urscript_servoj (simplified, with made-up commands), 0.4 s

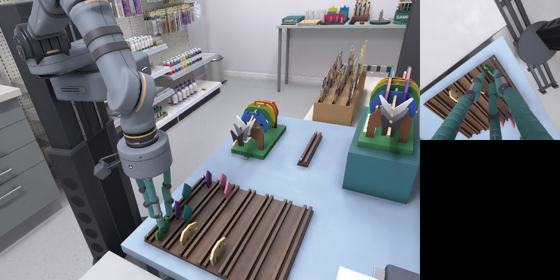R joints 96 -69 56 96 -8 33 -120, 397 -337 877, 0 0 -100, -100 10 0, 28. Torso joints 849. Base. Camera 696 -759 1342, -31 81 -49, 95 30 -9
servoj([1.6808, -1.2078, 0.9696, 1.6731, -0.1443, 0.5826, -2.0978])
rq_move(199)
set_torso([0.849])
set_base([0.000, 0.000, 0.0000])

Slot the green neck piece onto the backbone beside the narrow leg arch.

servoj([1.6756, -1.2018, 1.0295, 1.6570, -0.1305, 0.5304, -2.0851])
set_base([0.000, 0.000, 0.0004])
